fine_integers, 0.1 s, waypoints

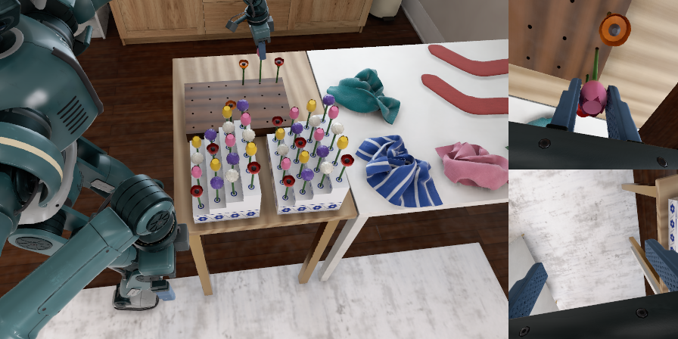R 315 -363 318, 0 0 -100, 0 100 0, 110. L 577 359 180, 14 0 -99, -10 99 -1, 28. Base. Camera 418 -599 945, 9 55 -83, 99 -11 3
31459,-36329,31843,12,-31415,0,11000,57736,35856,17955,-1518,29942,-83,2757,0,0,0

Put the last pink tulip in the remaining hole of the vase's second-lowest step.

31453,-36328,31848,17,-31420,-1,11000,57490,35730,19117,-1510,29946,-90,1952,12,-33,-2
